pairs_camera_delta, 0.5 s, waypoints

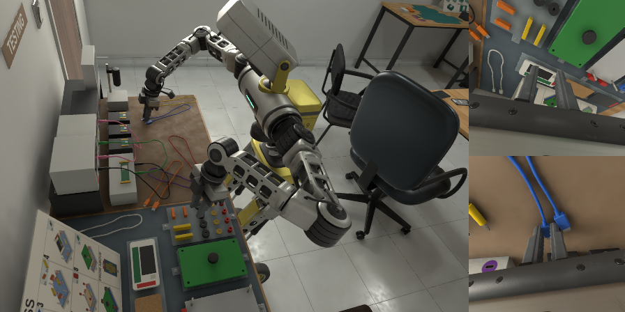R -391 -173 1381, -35 74 58, 44 67 -60, 12. L -103 147 871, -37 76 54, 53 65 -55, 26. Base. Camera 902, 15 -71 -69

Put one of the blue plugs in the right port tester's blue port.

R: position x=-1 y=+22 z=-32 rotation rx=-1.5 ry=+4.8 rz=+4.7 grip=-12 | L: position x=+0 y=+0 z=+0 | base forward=+0 left=+0 turn_left=+0.0
